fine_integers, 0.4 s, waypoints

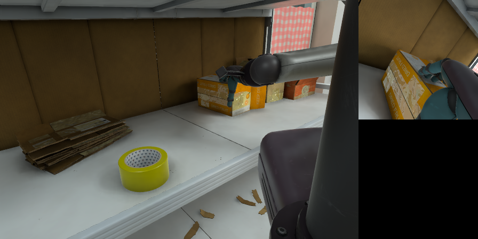R 612 220 101, 53 28 -80, 78 21 58, 96, tips 15 -12 123, 21 106 124, 4 108 125, -13 107 121, -28 104 102. Camera -164 227 290, 91 20 -35, 19 -98 -6
61206,22011,10138,16274,22169,8153,9600,1500,-1207,12305,2110,10595,12413,390,10804,12526,-1252,10729,12144,-2812,10437,10222

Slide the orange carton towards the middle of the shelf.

51946,23127,10088,15806,22723,8216,9600,1492,-1200,12307,2113,10562,12425,389,10326,12547,-1256,10666,12164,-2815,10434,10224
